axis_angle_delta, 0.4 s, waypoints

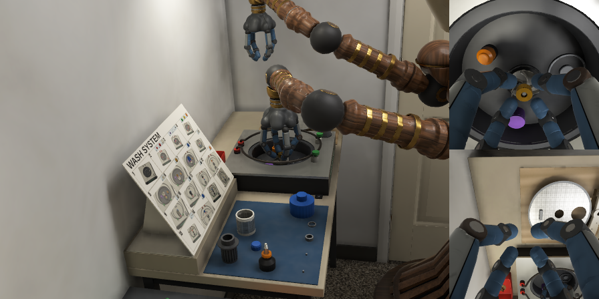R 736 -478 1167, 0 0 -100, -62 78 0, 33, tips 0 -26 179, 27 0 179, 0 26 179, -27 0 179. L 637 -47 922, 0 1 -100, -92 -39 0, 36, tips 0 28 179, 28 0 179, 0 -28 178, -28 0 179. Camera 507 1494 1679, 19 -88 -43, -98 -17 -10

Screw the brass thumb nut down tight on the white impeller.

right position: 0.0 0.0 0.0; rotation: -0.98 -0.08 0.20 0.1; gripper: 3.3; thumb: 0.0 0.0 0.0; index: 0.1 0.0 0.0; middle: 0.0 0.0 0.0; ring: -0.1 0.0 0.0
left position: 0.0 0.1 0.1; rotation: 0.00 -0.01 1.00 39.4; gripper: 3.5; thumb: 0.0 -0.1 0.0; index: 0.0 0.0 0.0; middle: 0.0 0.0 0.0; ring: 0.0 0.0 -0.1
